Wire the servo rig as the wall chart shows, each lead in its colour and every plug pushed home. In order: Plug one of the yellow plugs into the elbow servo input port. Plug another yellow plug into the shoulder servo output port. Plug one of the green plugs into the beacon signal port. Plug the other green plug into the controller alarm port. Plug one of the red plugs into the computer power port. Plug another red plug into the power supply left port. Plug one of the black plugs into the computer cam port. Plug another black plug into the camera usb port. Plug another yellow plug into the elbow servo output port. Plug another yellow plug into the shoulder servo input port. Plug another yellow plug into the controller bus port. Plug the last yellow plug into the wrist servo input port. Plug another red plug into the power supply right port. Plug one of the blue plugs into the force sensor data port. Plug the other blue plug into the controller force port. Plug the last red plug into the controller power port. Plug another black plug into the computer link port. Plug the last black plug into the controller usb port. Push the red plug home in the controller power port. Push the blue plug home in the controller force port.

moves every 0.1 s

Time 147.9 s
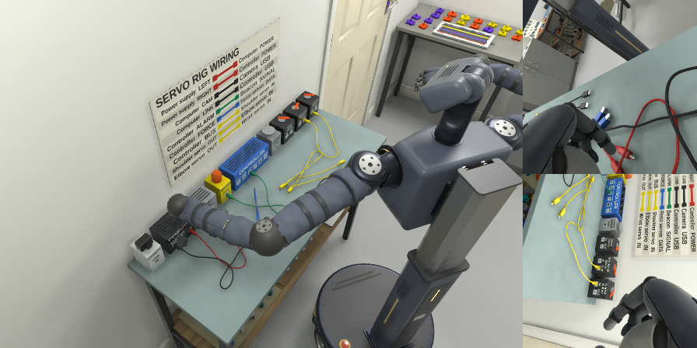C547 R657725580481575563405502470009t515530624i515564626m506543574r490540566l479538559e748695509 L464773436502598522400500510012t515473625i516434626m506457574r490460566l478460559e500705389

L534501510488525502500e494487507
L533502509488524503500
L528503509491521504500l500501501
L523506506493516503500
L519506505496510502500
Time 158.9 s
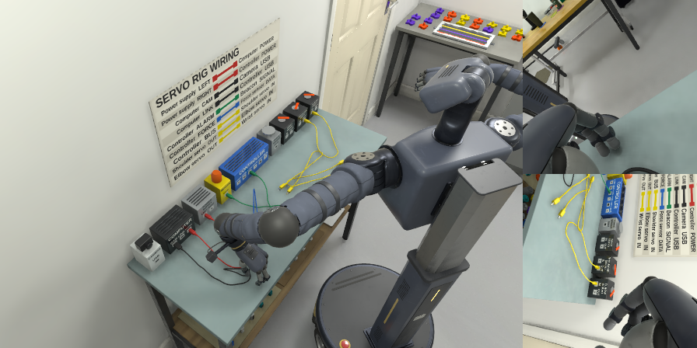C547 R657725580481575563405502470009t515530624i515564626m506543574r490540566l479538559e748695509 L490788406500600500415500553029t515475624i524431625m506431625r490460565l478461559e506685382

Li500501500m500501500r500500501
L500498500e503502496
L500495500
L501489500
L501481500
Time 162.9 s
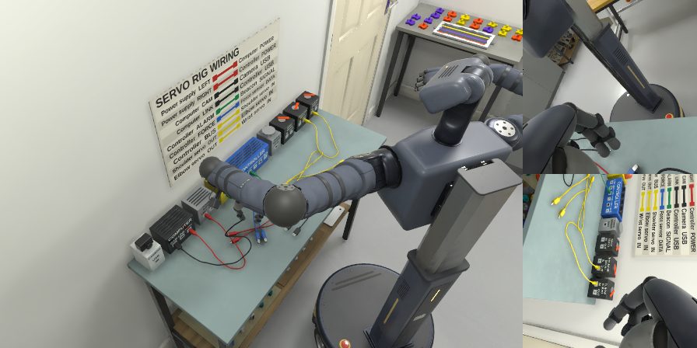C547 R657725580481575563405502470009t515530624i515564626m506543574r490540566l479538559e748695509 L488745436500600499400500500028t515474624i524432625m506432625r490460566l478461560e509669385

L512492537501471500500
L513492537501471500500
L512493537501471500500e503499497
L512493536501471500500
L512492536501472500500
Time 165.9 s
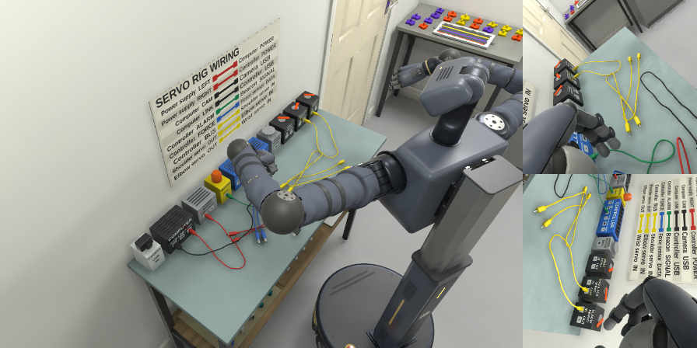C547 R630725583470575559412502453009t515530624i515564626m506543574r490540566l479538559e734694529 L499738469501600500444500417028t515474624i524432625m506432625r490460566l478461560e508668380

R501500500 L505499518500504500500 B500500519
R502500500 L504499517500503500500 B500500518
R504500500500501500500 L504500515500503500500 B500500515
R505500499 L504500513500503501500 B500500512
R506499499500501500500 L504500512500503501500 B500500509
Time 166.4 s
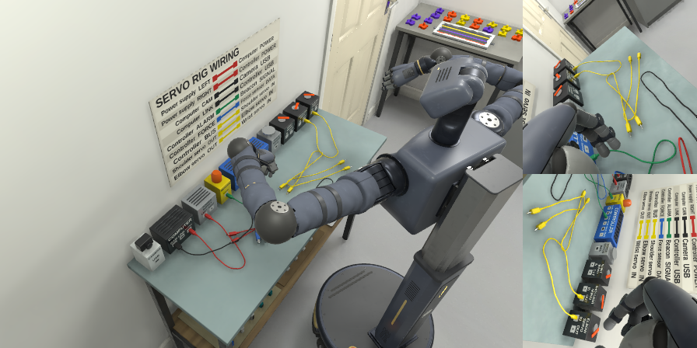C547 R623725583467575557414502449009t515530624i515564626m506543574r490540566l479538559e729694535 L499737470500600500443500418028t515474624i524432625m506432625r490460566l478461560e504675378

R507499500500501500500 L504500511500503500500 B500500506
R507500501500502500500 L502499509
R506500500 L501499507500501500500
R505500500 L502500505
R504500500500501500500
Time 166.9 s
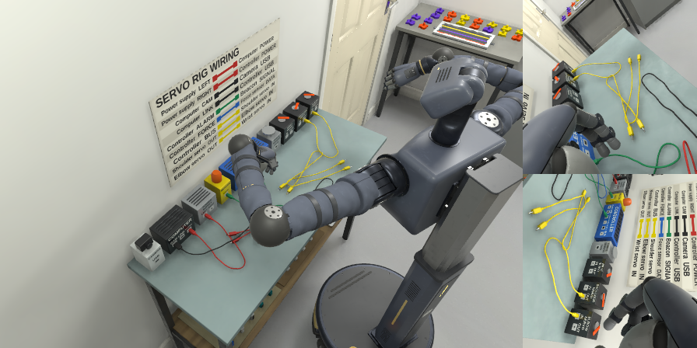C547 R626725583468575558413502450009t515530624i515564626m506543574r490540566l479538559e730695534 L500738473500600499441500419028t515474624i524432625m506432625r490460566l478461560e501681380

R503500500 L501500502501501500500
hold
L500499500500500500500
hold
hold
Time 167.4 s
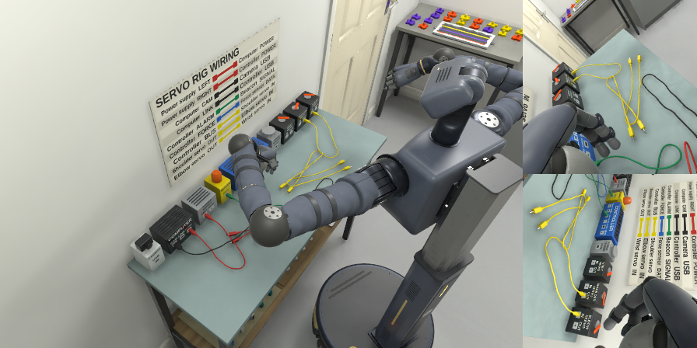C547 R626725583468575558413502450009t515530624i515564626m506543574r490540566l479538559e730695533 L500737474500600500441500419028t515474624i524432625m506432625r490460566l478461560e501681380

hold
hold
hold
hold
hold
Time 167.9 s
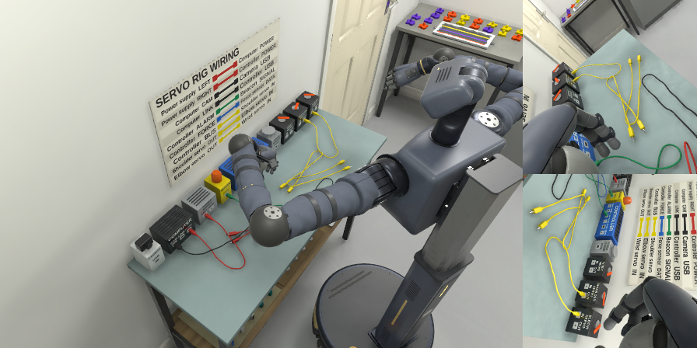C547 R626725583468575558413502451009t515530624i515564626m506543574r490540566l479538559e730695533 L500737474500600500441500419028t515474624i524432625m506432625r490460566l478461560e501681380

R491503492t500495500i500504499 L508503508
R481506484499500501500t500494500i500506499 L518506516
R475508480496499505500 L525510523
R473508479491499509500t500497500i500503500 L529511527e485573525
R470509476486499513500 L525509524e490564528
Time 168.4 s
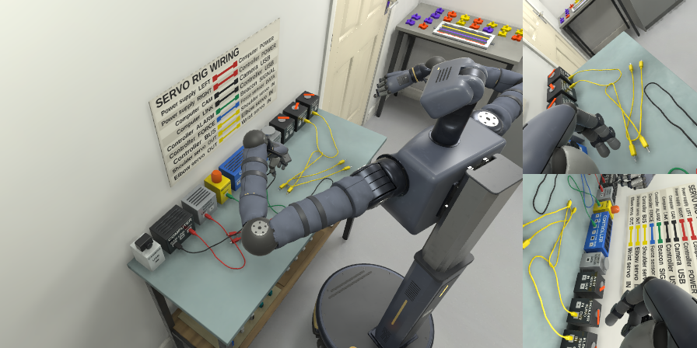C547 R614729573461577550414489450018t515524624i515570625m506544574r490540566l479538559e728695536 L512742484501600500441500419028t515475624i524432625m506432625r490460566l478461560e495702387

R466511473482499516500 L519505519
R464512471479499516500 L511503510
R464512470477501515500
R463512470476503514500
R462512470476503513500
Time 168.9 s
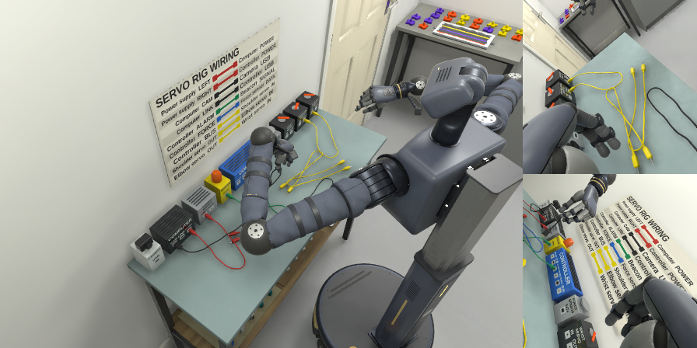C547 R593736556439577518422447466019t515523624i515570625m506543574r490540566l479538559e719699544 L516743488500600500441500419028t515475624i524432625m506432625r490460566l478461560e494713394

R462512471475504512500
R463512471474505510500
R463512470474506508500
R462512469474508507500
R461513469473508505500
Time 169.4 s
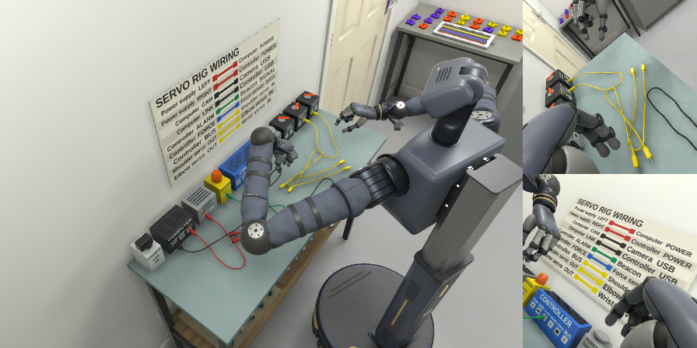C547 R571742538428568489431428508019t515523624i515570625m506543574r490540566l479538559e703713554 L516743488500600500441500419028t515475624i524432625m506432625r490460566l478461560e494712394

R462513469473509504500
R462512470474510503500
R462512470475510501500
R462512469475510499500e449529500
R462513468476511498500e446528495
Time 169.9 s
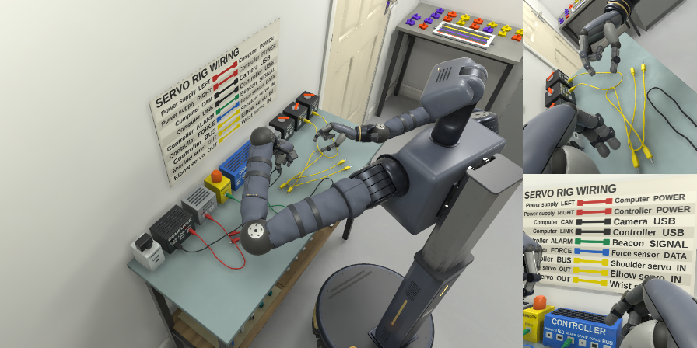C547 R550749520422556471438443554019t515523624i515570625m506543574r490540566l479538559e677731556 L516743488500600500441500419028t515475624i524432625m506432625r490460566l478461560e494713394

R461513468477512496500e444530488
R462511469477512495500e445529482
R463511469479512494500e446526478
R464511470481511494500e447523474
R467511473485509495500e454518474
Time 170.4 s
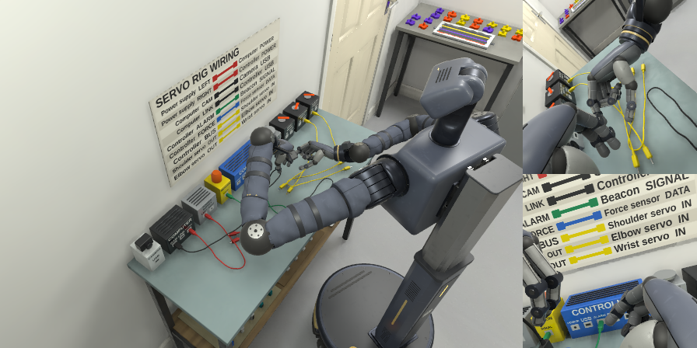C547 R529755503421551466449477583019t515523624i515570625m506543574r490540566l479538559e647746546 L515743488500600500441500419028t515475624i524432625m506432625r490460566l478461560e494713394

R470511477489507495500e461512475
R470512480494504497500e466509476
R469515482e471507477
R475514487e478505481
R483510492e486503487
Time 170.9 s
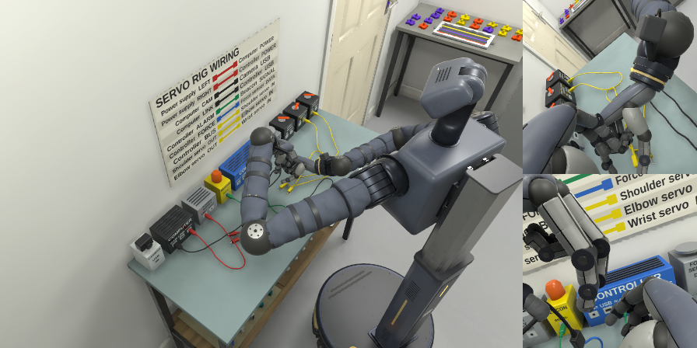C547 R513763494421552466453485587019t515523624i515570625m506543574r490540566l479538559e630751533 L515743488500600500441500419028t515475624i524432625m506432625r490460566l478461560e494713394

R493506496e493502494
R499501499
hold
hold
R491503498501496500500
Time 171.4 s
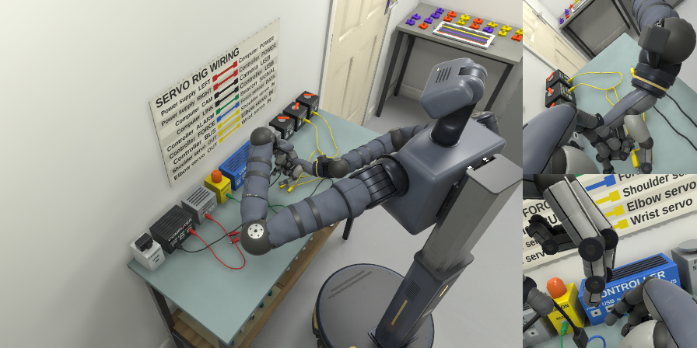C547 R512764493422552466452485587019t515523624i515570625m506543574r490540566l479538559e628751532 L515743488500600500441500419028t515475624i524432625m506432625r490460566l478461560e494713394

R482506496502491500500
R480505495502491500500
R483502494501494500500
R488500494500497500500e489492498
R492498495500499500500e491494498
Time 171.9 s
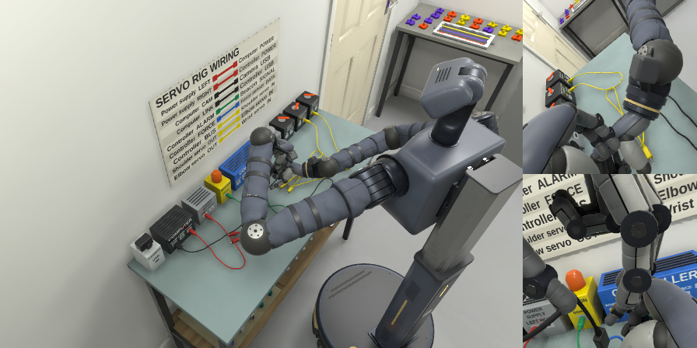C547 R503765490426553458443483580019t515523624i515570625m506543574r490540566l479538559e622747531 L515743488500600500441500419028t515475624i524432625m506432625r490460566l478461560e494713394

R496498497
hold
hold
R501500500
Rt500505500i500498500
Ri500497500
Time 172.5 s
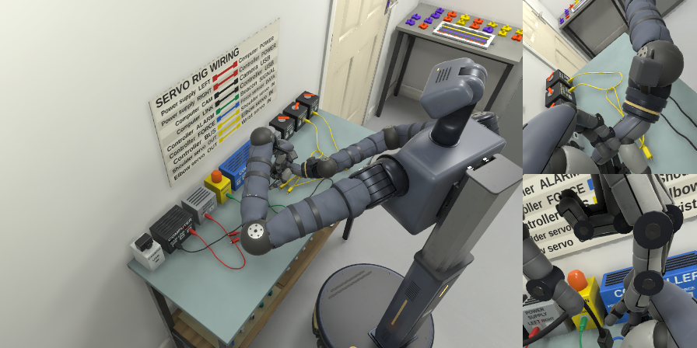C547 R502765489426553458443483580016t515525624i515569625m506543574r490540566l479538559e621747530 L515743488500600500441500419028t515475624i524432625m506432625r490460566l478461560e494713394

Rt500505500
Rt500504500i500497500
Rt500504500i500497500
Ri500497500
Rt500504500i500497500
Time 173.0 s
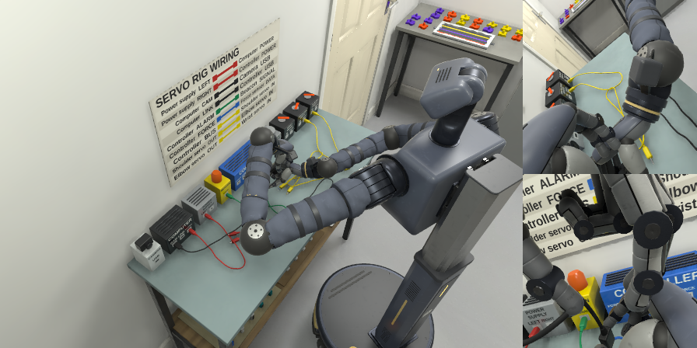C547 R502765489426553458443483580008t515531624i516565625m506543574r490540566l479538559e621747530 L515743488500600500441500419028t515475624i524432625m506432625r490460566l478461560e494713394

Rt500504500i500497500
Rt500504500i500497500
Rt500504500i500496500
Rt500505498i500495498l500501500
Rt501517494i502484494m500500497r500500498l500501498
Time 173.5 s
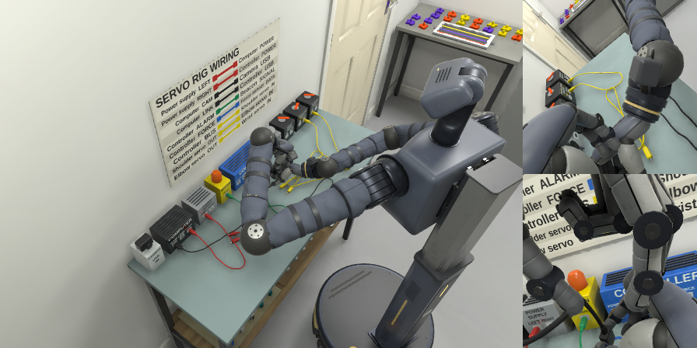C547 R502765489426553458443483580004t515534624i515563625m506543574r490540566l479539559e621747530 L515743488500600500441500419028t515475624i524432625m506432625r490460566l478461560e494713394

Rt503527488i505474489r500500497l501500497
Rt504529487i505473488m500500497l501501497
Ri505473488m500500497r500500497l501501497
Rm500500497r500500497
Rm500500497l500500498
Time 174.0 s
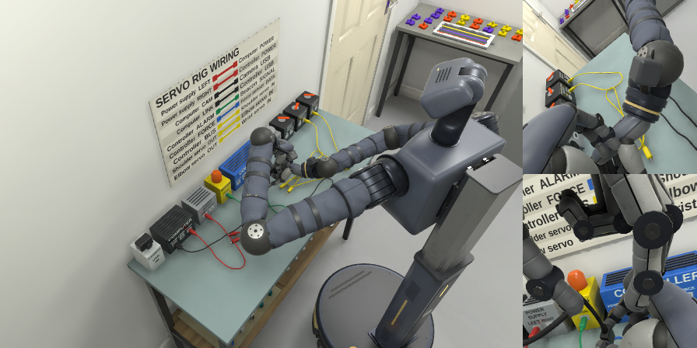C547 R502765489426553458443483580002t515536624i517562625m506544569r490540561l479540555e621747530 L515743488500600500441500419028t515475624i524432625m506432625r490460566l478461560e494713394

Ri504472487m500500497r500500497l500500498
hold
Rm500500497r500501497l500501498
hold
Rm500500497r500501498l500501498
hold
L500499500
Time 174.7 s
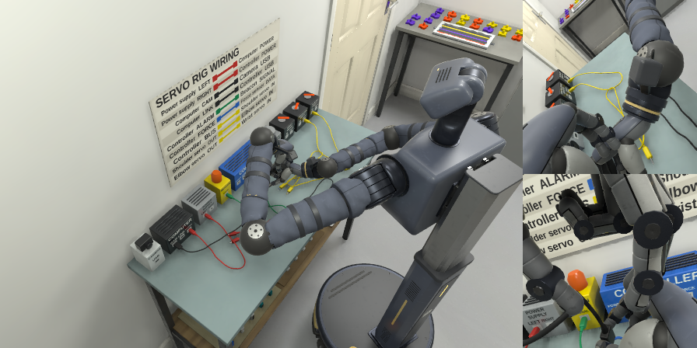C547 R502765489426553458443483580002t515536624i516562625m507544564r490541557l478541551e621747530 L515743488500600500441500419028t515475624i524432625m506432625r490460566l478461560e494713394

Rm500501499r500501499 L497494498
L494489497
L492487497
Rr499502499 L492486497t501499500
L493485496
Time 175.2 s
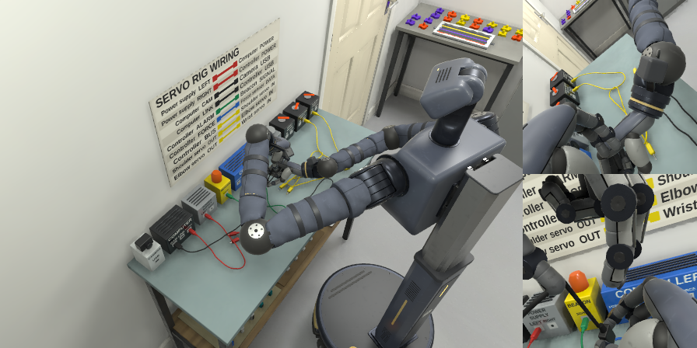C547 R502764489426552458442483580002t516536624i516562625m507545563r490542556l478541551e621747530 L512738486501600500441500419029t514476625i524432625m506432625r490460566l478461560e494710393

L493485496
L493485496
L493488497
L493489497
R500500500 L493490497
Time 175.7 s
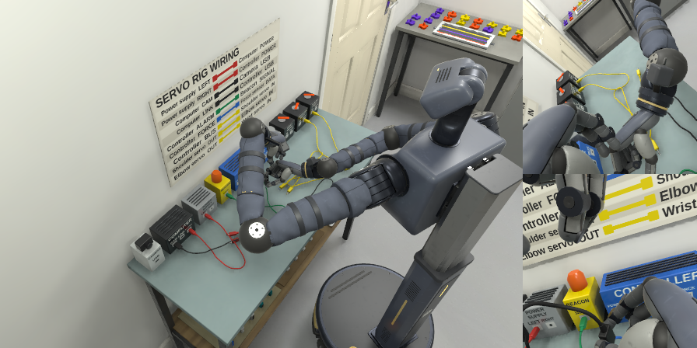C547 R502765489426553458443483580002t516536624i516562625m507545563r490543556l478541551e621747530 L508731484500600500441500419028t515474624i524432625m506432625r490460566l478461560e494708393

L494490497
L494490497
L494490498
L495491498
L497494499
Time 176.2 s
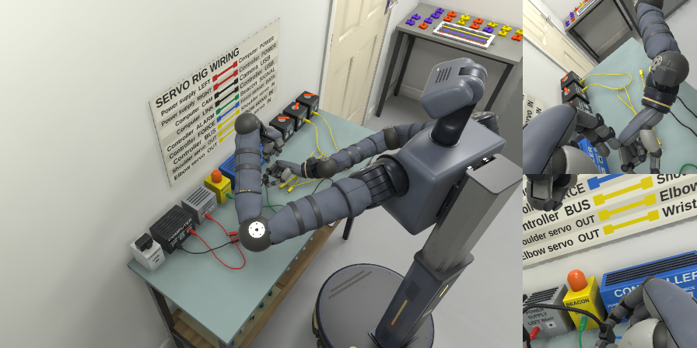C547 R502765489426553458443483580002t516536624i516562625m507545563r490543556l478541551e621747530 L505725483500600500441500419028t515474624i524432625m506432625r490460566l478461560e493708393

hold
hold
hold
hold
hold
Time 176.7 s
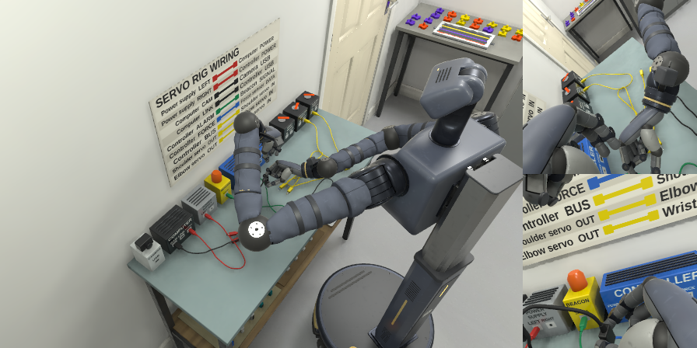C547 R502765489426553458443483580002t516536624i516562625m507545563r490543556l478541551e621747530 L504725483500600500441500419028t515474624i524432625m506432625r490460566l478461560e493708394

hold
hold
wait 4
R503500507501498498500
R505499514503496496500
R505498517508492492500
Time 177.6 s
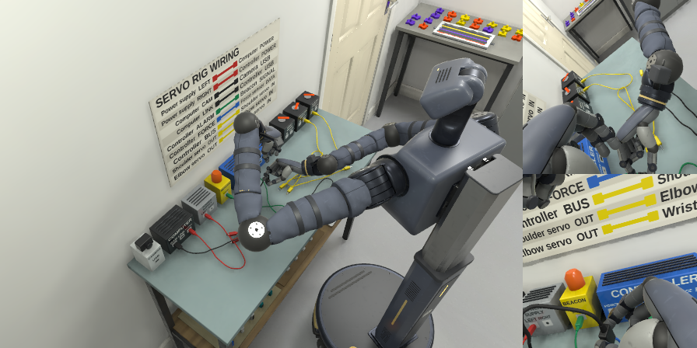C547 R503765492429556457440483578002t516536624i516562625m507545563r490543556l478541551e622744534 L504725483500600500441500419028t515474624i524432625m506432625r490460566l478461560e493708394

R505498517512488487500e495460526
R504497518515485485500e495459523
R504497519518484484500e493458518
R505496519520483485500e492461513
R505497519521482486500e493470508
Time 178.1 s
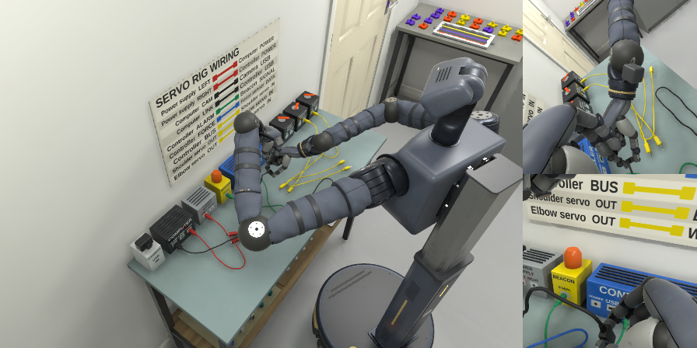C547 R507765502459583463417482553002t516536624i516562625m507545563r489543556l478541551e619723544 L504725483500600500441500419028t515474624i524432625m506432625r490460566l478461560e493707393

R505498518521482487500e494482503
R505499516522483489500e495488500 L500500500
R506502515523483491500e493487499
R506505515524482492500e495490499
R506509515524482493500e496500497
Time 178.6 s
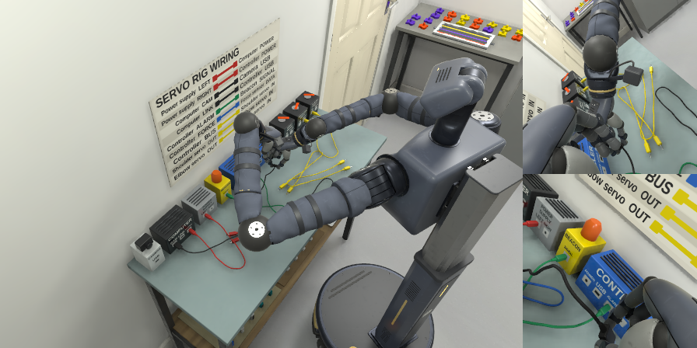C547 R511767513485599494402486515002t516536624i516562625m507545563r489543556l478541551e616715545 L504725483500600500441500419028t515474624i524432625m506432625r490460566l478461560e493708393

R505512513524483495500e497506496
R505515511525483497500e499511496
R505517509525483498500e502515496
R505519507524483500500e505523495
R505520506524483501500e508524496
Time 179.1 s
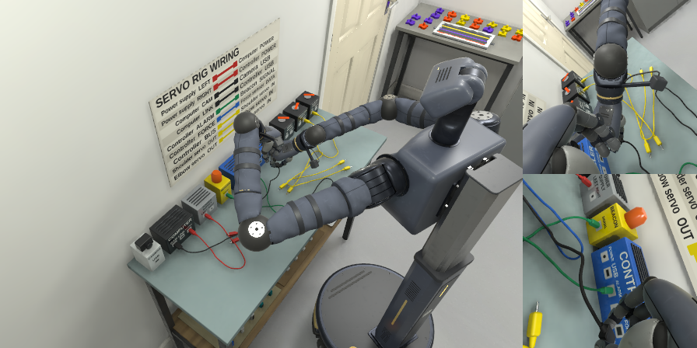C547 R513775520485592536403493477002t516536624i516562625m507545563r489543556l478541551e616723543 L504725483500600500441500419028t515474624i524432625m506432625r490460566l478461560e493707393

R505519505523484503500e510524497
R504518504520485504500e513526496
R504519505515489503500e513526495
R504520505510493503500
R502520503505497502500
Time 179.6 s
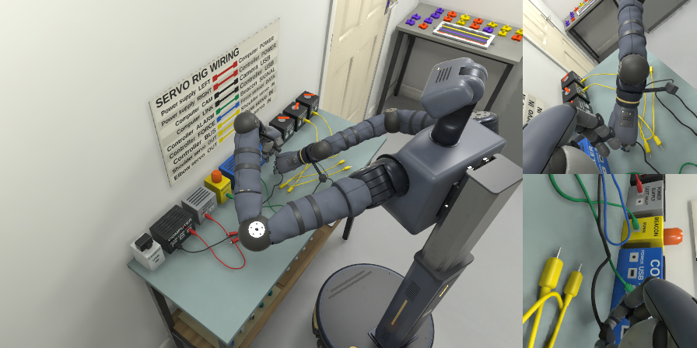C547 R515785524469575558411500454002t516536624i516562625m507545563r489543556l478541551e622735541 L504725483500600500441500419028t515474624i524432625m506432625r490460566l478461560e493708393

R501518502
R501511500
R500504500
hold
hold
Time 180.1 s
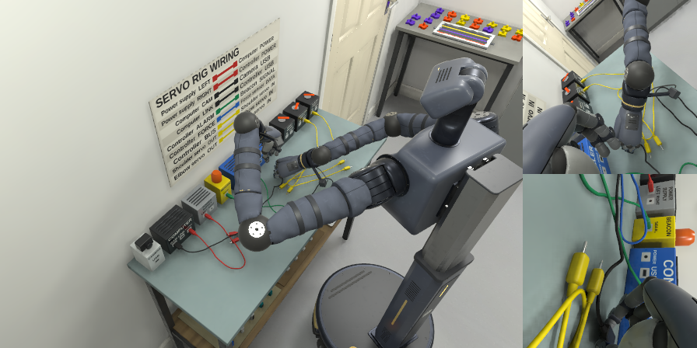C547 R515790524469574559412500453002t516536624i516562625m507545563r489543556l478541551e623738539 L504725483500600500441500419028t515474624i524432625m506432625r490460566l478461560e493708393

hold
Rt501517494i502483494
Rt500503499i500497499
Rt500499500i500501500
Rt501497500i501502500
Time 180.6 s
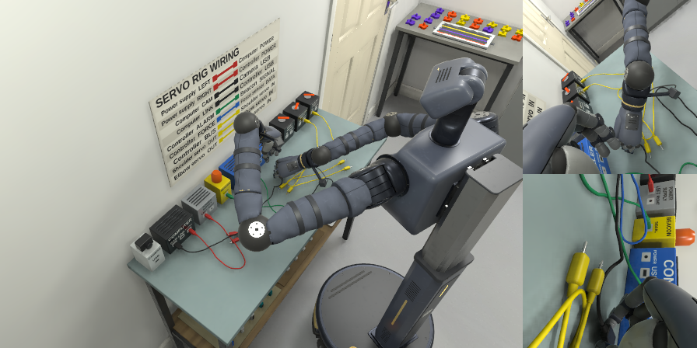C547 R515790524469574559412500453004t515535624i515564625m507545563r489543556l478541551e623738539 L504725483500600500441500419028t515474624i524432625m506432625r490460566l478461560e493708393

Rt501496500i501503500
Rt500491500i500505500m500500502r500499501l500499501
Rt500490500i500507500m500499506r500499502l501498503
Rt500490500i499508500r500498506l501498505
Rt500493500i499507500m500500506r500499504
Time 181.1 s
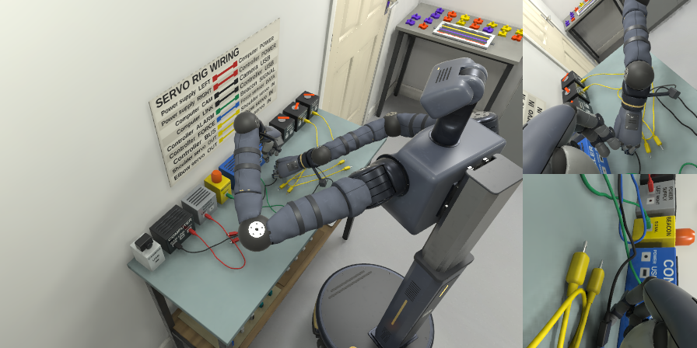C547 R515790524469574559412500453018t515525624i516570625m507544568r490542558l479539554e623738539 L504725483500600500441500419028t515474624i524432625m506432625r490460566l478461560e493708393

Ri499503501m500500507r500498508l500500506
Rt500504500i500498500r500499505
Rt502514498i502487498m500500501r500500502l500500501
R501499500t502518496i502483496m500500497r500500497l501500497
R501497500t501513498i501489498l501501497
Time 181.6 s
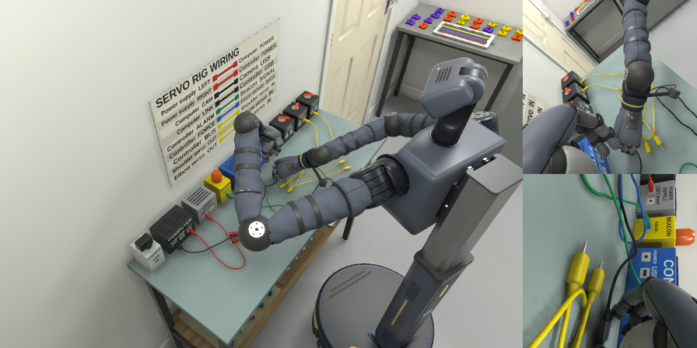C547 R515790524469574559412500453007t516532622i516564624m507544572r490540564l478539558e623738539 L504725483500600500441500419028t515474624i524432625m506432625r490460566l478461560e493708393

R500493500t500502500i500500501m500500497r500500497l501501497
R500488500t499488503i499508503m499500503r500500502l500500502
R500482500m499500502r500500502l500498503
R500476500i499505501
R504475502m500500502r500500502l500500502
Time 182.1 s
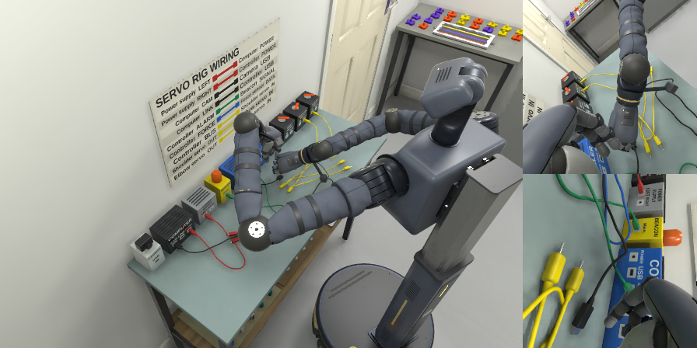C547 R515782524469574559412500453015t515526624i516568626m506544573r490540564l479538558e623735541 L504725483500600500441500419028t515474624i524432625m506432625r490460566l478461560e493708393

R512478507r500500502
R522479512
R531474517e527482524
R537470520
R538469521
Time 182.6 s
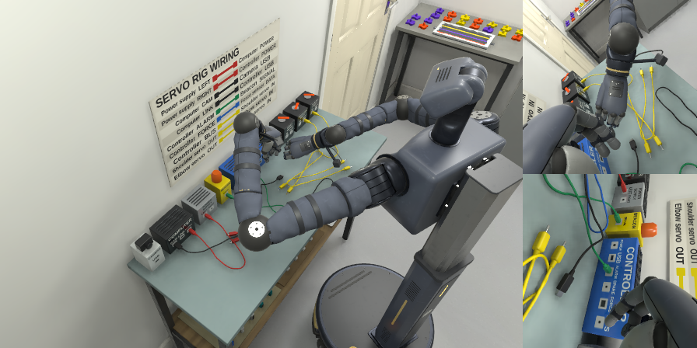C547 R528768531468574559412499453017t515525624i515569625m506543574r490540566l478539560e635726552 L504725483500600500441500419028t515474624i524432625m506432625r490460566l478461560e493707393

R538469521
R538468521
R538468521500500499500
R538468521
R538468521e541472510
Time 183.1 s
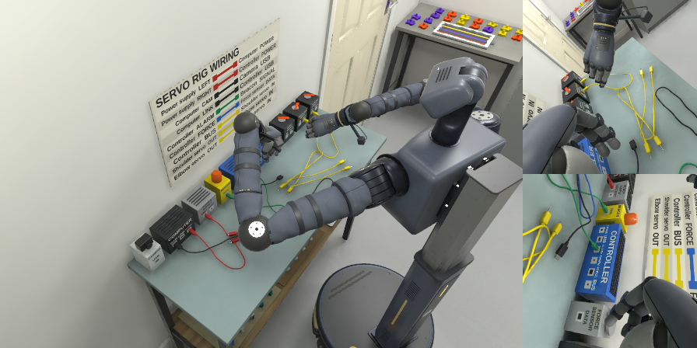C547 R549750543468574559412500453017t515525624i515569625m506543574r490540566l478539560e657715562 L504725483500600500441500419028t515474624i524432625m506432625r490460566l478461560e493707393

R538468521
R538468521
R538468521
R537468521
R537468521
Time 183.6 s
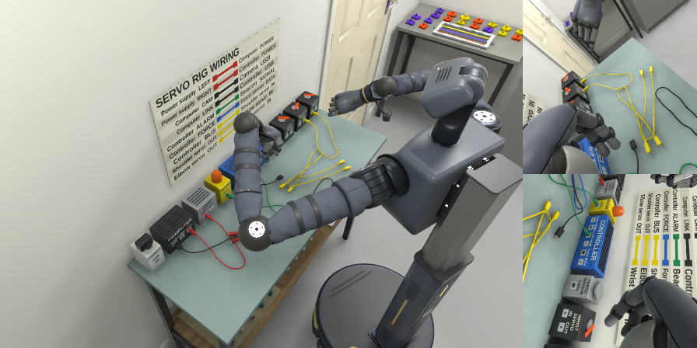C547 R570733554468574559412500453017t515525624i515569625m506543574r490540566l478539560e681701563 L504725483500600500441500419028t515474624i524432625m506432625r490460566l478461560e493707393

R538468521
R538468521
R538468521
R538469521
R537471521
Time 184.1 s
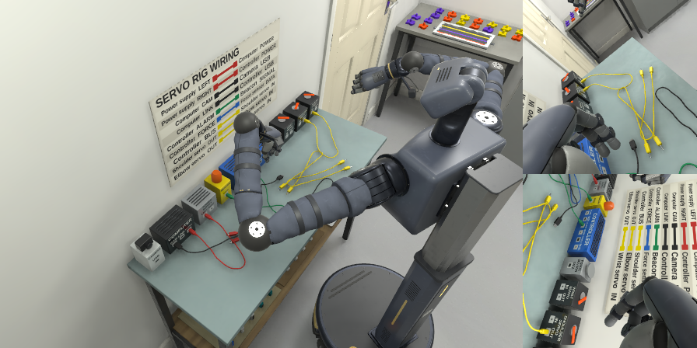C547 R592715566468574559412500453017t515525624i515569625m506543574r490540566l478539560e704694555 L504725483500600500441500419028t515474624i524432625m506432625r490460566l478461560e493707393

R536477521
R533484519
R526493514
R517498510
R508500505
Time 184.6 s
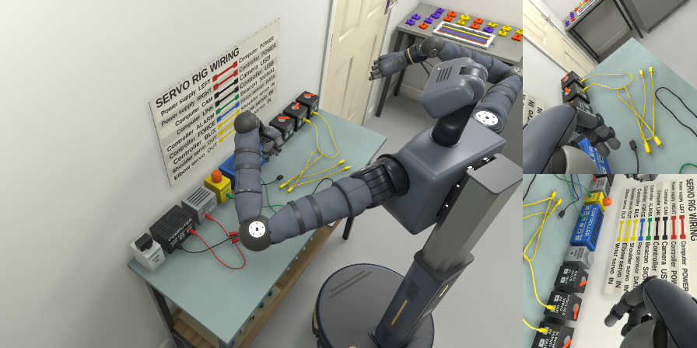C547 R607708574468574559412500453017t515525624i515569625m506543574r490540566l478539560e717694547 L504725483500600500441500419028t515474624i524432625m506432625r490460566l478461560e493707393

hold
hold
hold
Lt500501500
Lt500507501i499492502m500507496
Lt500519502i497478502m499520481
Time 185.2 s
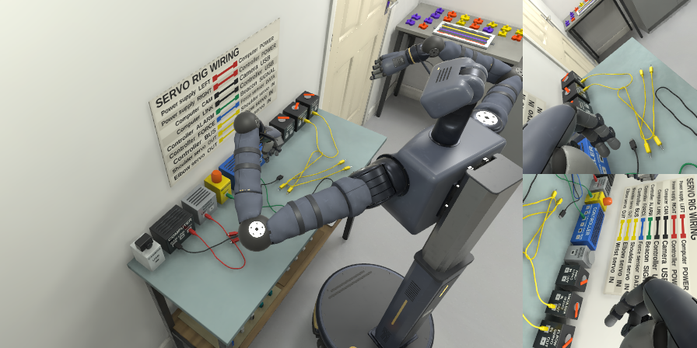C547 R608708575469574559412500453017t515525624i515569625m506543574r490540566l478539560e717694546 L504725483500600500441500419029t515476624i524430626m506433624r490460566l478461560e493707393

Lt500531500i496468500m499524463
Lt500531498i493472497m500515461
Li494483496m501504470
hold
Lm501501493
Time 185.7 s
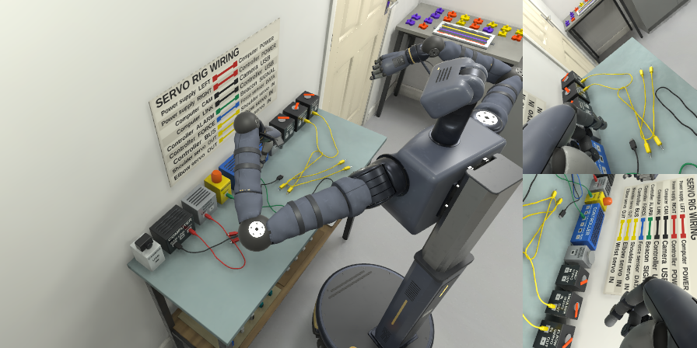C547 R608708575469574559412500453017t515525624i515569625m506543574r490540566l478539560e717694546 L504725483500600500441500419071t515511623i516395624m506455577r490460566l478461560e493707393

hold
hold
Le500509503
Le500515506
L500501501t500492501i500503501e500515506
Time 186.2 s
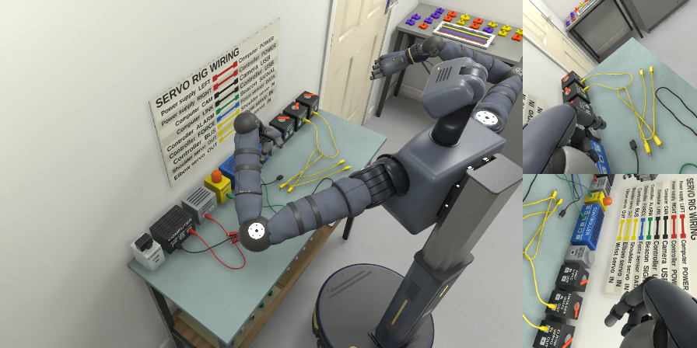C547 R608708575469574559412500453017t515525624i515569625m506543574r490540566l478539560e717694546 L504725483500600500441500419071t515512623i515395624m507457574r490460566l478461560e493711395

L501510506t500484501i500511501e500515507
Re501497499 L502520510501500500500t500485501i500512501
L502520510506502496500t500487500i500512500
L501516507512504492500t500487500i500512500
L500513504517504489500t500486500i500513500e511508478
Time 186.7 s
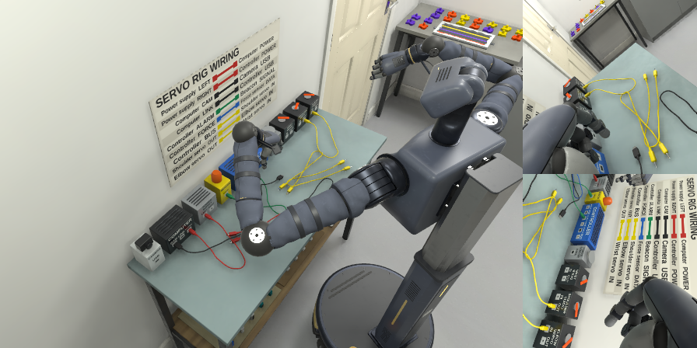C547 R608708575469574559412500453017t515525624i515569625m506543574r490540566l478539560e717693546 L505733488507599509439511422043t515492624i515411625m507457574r490460566l478461560e495717394

L500511503520504487500t500486500i500513500
L499511504521502486500t500489500i500512500
L499514505523499483500t500491500i500512500
L499516505524496482500t500498499i500505499
L500517505522493481500t500502500i500501500
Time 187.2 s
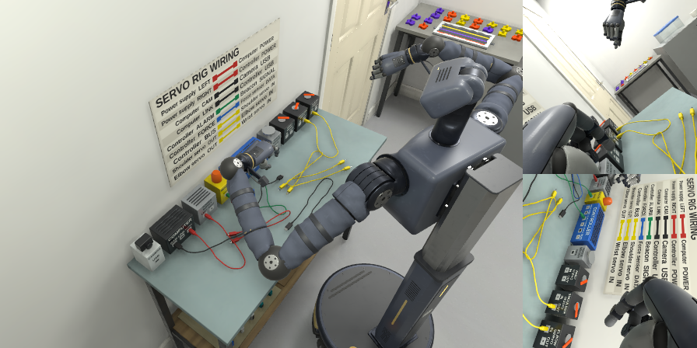C547 R608708575469574559412500453017t515525624i515569625m506543574r490540566l478539560e717693546 L506740491533581549449559437018t515476624i515430625m507457574r490460566l478461560e508740388

L501517506520491481500t500499500i500503500
L502516507518488482500t501486497i501515497m500500498r500500498l501500498
R500500500 L503516507515485482500t500497500i500503500m500499500r500499500l501500500e548541506
L503516507511483482500t501490498i501508498m500500499r500500499l500500499
L504515507508482482500t499505502i499494502m500500501r500500501l500500501
